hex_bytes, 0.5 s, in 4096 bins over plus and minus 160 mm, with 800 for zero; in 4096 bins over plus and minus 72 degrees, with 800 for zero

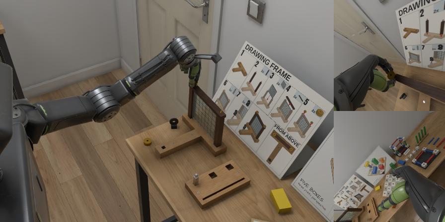R 167 703 341, 17 37 91, 92 26 -28, 96, tips 15 -12 123, 21 106 124, 4 106 125, -13 107 122, -28 104 102. L 85 852 1085, 1 100 -1, -26 0 -96, 22, tips 16 -29 123, 24 -67 125, 6 -66 125, -10 -40 63, -21 -39 56. Base. Camera 1052, -1 68 74, 100 1 0

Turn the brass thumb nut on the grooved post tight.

8027FB8068008008000008008008008008008008008008008008008008008008007F78057FD7F77FAE58ED67F87FD8068008158007F580F7FA8018037CE7F97F77D6800800800
